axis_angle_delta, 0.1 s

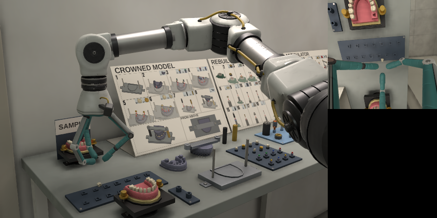R 500 -454 52, 0 0 -100, 100 -3 0, 22, tips 0 -18 167, 15 9 168, -15 9 168. Base. Camera 390 366 417, -6 -97 -25, -100 6 1

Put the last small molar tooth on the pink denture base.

position: -0.1 0.0 -4.3; rotation: 0.70 -0.55 -0.46 0.2; gripper: 2.2; thumb: 0.0 0.0 0.0; index: 0.0 0.0 0.0; middle: 0.0 0.0 0.0
base: 0.0 0.0 0.0
